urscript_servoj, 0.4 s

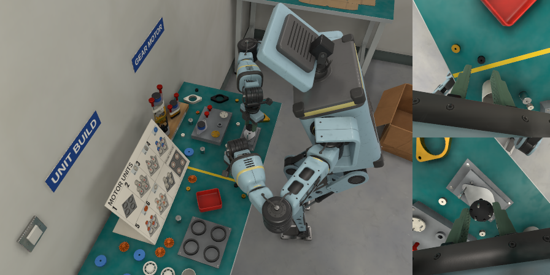R joints 107 17 -89 120 81 -94 60, 346 -14 91, 0 -1 -100, -68 73 -1, 40. L joints 106 62 -88 129 82 -88 -65, 391 263 83, 0 0 -100, 75 -67 0, 34. Torso joints 408. Base. Camera 364 1060 1395, 11 -60 -79, -99 -13 -4
servoj([1.8672, 0.2905, -1.5477, 2.0955, 1.4180, -1.6359, 1.0464]) # right
rq_move(162) # right
servoj([1.8523, 1.0854, -1.5306, 2.2484, 1.4271, -1.5330, -1.1350]) # left
rq_move(175) # left
set_torso([0.408])
set_base([0.000, 0.000, 0.0000])

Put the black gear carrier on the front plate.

servoj([1.8544, 0.2912, -1.5610, 2.0919, 1.3974, -1.6258, 1.0427]) # right
rq_move(172) # right
